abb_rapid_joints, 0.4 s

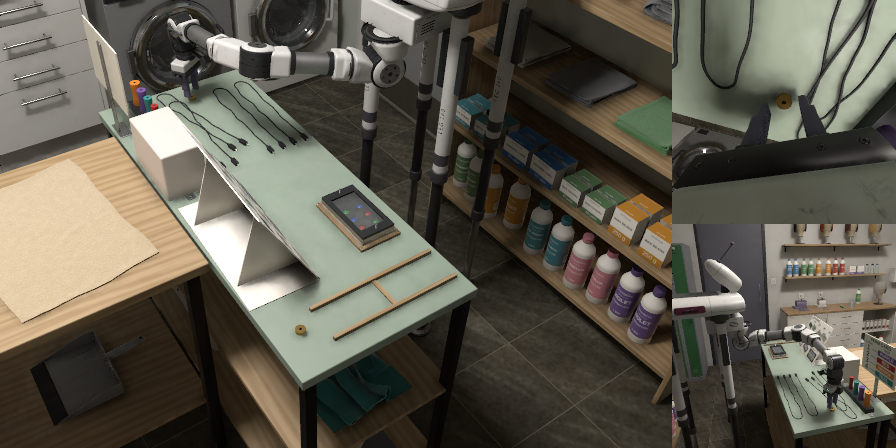R joints 23 100 100 73 77 84 -30, 555 -533 40, -2 0 -100, 91 42 -1, 40. Torso joints 624. Base. Camera 1572 1233 1287, -51 -54 -68, -74 68 2
MoveAbsJ [23.5,99.5,100.1,72.7,76.9,83.6,-29.6], vmax, fine, tool0;
g_MoveTo 39.9;
Set_torso [623.8];
Set_base [0.0,0.0,0.0];

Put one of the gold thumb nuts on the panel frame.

MoveAbsJ [24.1,97.7,101.3,71.9,78.2,81.9,-29.7], vmax, fine, tool0;
Set_base [0.1,0.2,0.0];
